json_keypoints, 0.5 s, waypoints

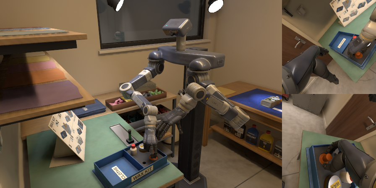R 417 228 869, 0 0 -100, 57 82 0, 42, tips 15 18 124, 24 75 125, 6 75 125, -10 41 63, -22 40 57. L 417 361 1062, 0 0 -100, -94 33 0, 96, tips 15 12 123, 21 -106 124, 4 -106 125, -13 -107 122, -28 -104 102. Base. Camera 955 988 1576, -49 -80 -35, -85 53 -3
{"right": {"points": [417.1, 227.5, 988.6, 399.2, 202.2, 868.6, 434.5, 253.0, 868.6], "thumb": [14.7, 18.3, 124.5], "index": [23.6, 74.8, 125.3], "middle": [6.4, 75.5, 125.1], "ring": [-10.4, 40.6, 63.2], "little": [-21.7, 39.6, 56.8]}, "left": {"points": [417.0, 360.7, 1182.3, 362.4, 380.2, 1062.3, 471.8, 341.5, 1062.3], "thumb": [15.1, 12.0, 123.1], "index": [21.1, -105.7, 124.2], "middle": [4.0, -106.2, 125.3], "ring": [-12.5, -106.9, 121.6], "little": [-28.1, -104.4, 102.2]}, "base": [0.0, 0.0, 0.000]}

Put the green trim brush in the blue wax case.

{"right": {"points": [417.1, 222.0, 1046.7, 399.0, 197.0, 926.7, 434.7, 247.4, 926.7], "thumb": [14.4, 18.6, 124.5], "index": [23.6, 74.9, 125.2], "middle": [5.9, 75.1, 125.0], "ring": [-10.3, 40.5, 65.8], "little": [-21.8, 39.6, 59.2]}, "left": {"points": [417.3, 360.8, 1182.4, 362.7, 380.3, 1062.4, 472.1, 341.5, 1062.4]}}
